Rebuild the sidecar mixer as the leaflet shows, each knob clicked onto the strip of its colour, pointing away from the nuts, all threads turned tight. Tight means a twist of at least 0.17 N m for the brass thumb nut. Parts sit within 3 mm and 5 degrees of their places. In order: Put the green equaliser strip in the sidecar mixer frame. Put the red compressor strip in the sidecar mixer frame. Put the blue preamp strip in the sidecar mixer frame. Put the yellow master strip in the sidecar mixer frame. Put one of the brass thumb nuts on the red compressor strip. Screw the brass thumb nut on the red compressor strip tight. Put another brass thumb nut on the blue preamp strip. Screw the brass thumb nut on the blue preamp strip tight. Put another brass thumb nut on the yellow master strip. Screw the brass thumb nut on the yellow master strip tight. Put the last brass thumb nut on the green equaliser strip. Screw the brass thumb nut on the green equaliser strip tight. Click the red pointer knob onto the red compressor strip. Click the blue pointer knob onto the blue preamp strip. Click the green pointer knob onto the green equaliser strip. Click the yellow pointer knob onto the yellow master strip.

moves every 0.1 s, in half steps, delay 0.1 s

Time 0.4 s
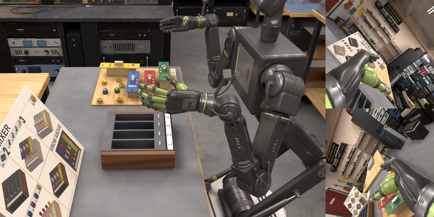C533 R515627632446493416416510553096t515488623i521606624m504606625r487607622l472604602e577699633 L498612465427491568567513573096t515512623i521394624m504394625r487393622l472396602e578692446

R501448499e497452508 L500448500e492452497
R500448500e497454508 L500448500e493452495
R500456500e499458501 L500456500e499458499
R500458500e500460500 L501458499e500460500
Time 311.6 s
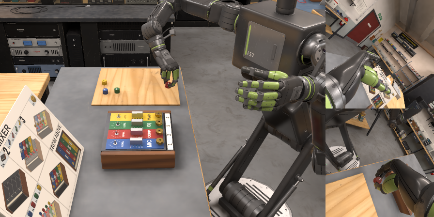C533 R508660550492600496563502423016t515530624i524560625m506562625r490540560l479540554e519600638 L549584422405491530528514595096t515512623i521394624m504394625r487393622l472396602e629664440

R445474409482556510500l500501498
R441484408483558505500r500501498l500501498
R441490405485560498500
R441494405486560494500
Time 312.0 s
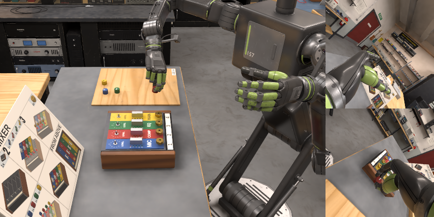C533 R495655530483598490525494403016t514530624i524560626m506563625r490541557l478542552e513596631 L549584421405491530528513595096t515512623i521394624m504394625r487393622l472396602e629664440

R442498406486560494500t502513497r499501499
R444500405488560492500
R444500402488560492500
R443500404490562492500
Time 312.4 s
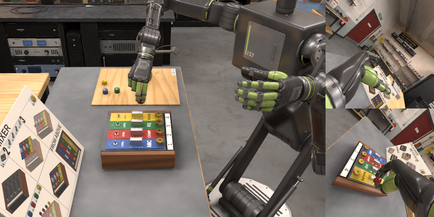C533 R482654509485598488480485403016t514530624i524560626m506563625r490542556l478542551e502593615 L549584421405491530528513595096t515512623i521394624m504394625r487393622l472396602e629664440

R441502402495564488500
R441504402502564482500
R444506405508562479500
R454510423511552482500
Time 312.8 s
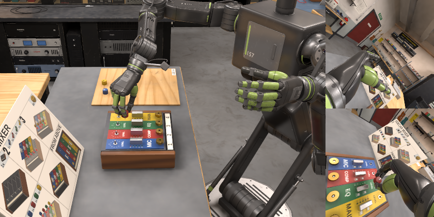C533 R468655485494600494432492427016t514530624i524560626m506563625r490542556l478542551e494595582 L549584421405491530528513595096t515512623i521394624m504394625r487393622l472396602e630664440

R469514445512538486500
R484510474507520493500
hold
R501500504
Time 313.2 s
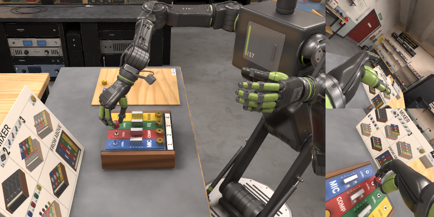C533 R464657477501600500420500440016t514530624i524560626m506563625r490542556l478542551e495596569 L549584421405491530528513595096t515512623i521394624m504394625r487393622l472396602e630664440

hold
Rt503513496i498492497r500501499
hold
R501500501500502500500
